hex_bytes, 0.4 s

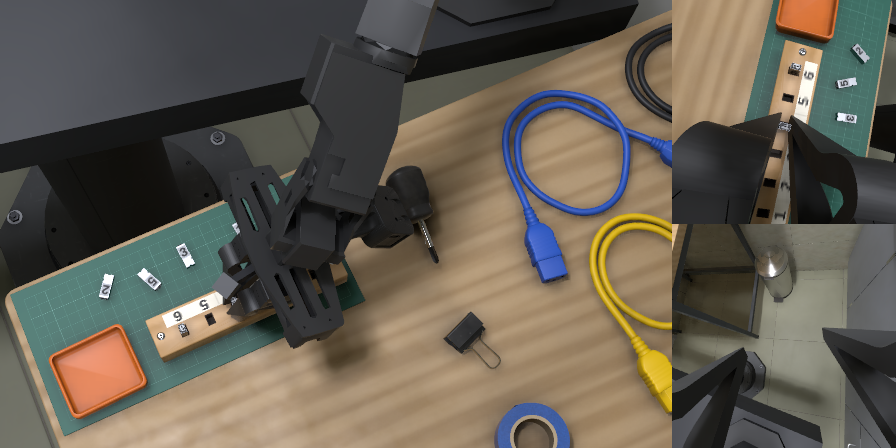R -715 752 145, 40 83 -38, -73 4 -68, 66. L -67 903 246, -41 89 -19, -41 0 91, 7. Camera 944, 2 94 33, 100 -2 0

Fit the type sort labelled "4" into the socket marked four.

8008008008008008000007E87FB83480D8267E9FFF
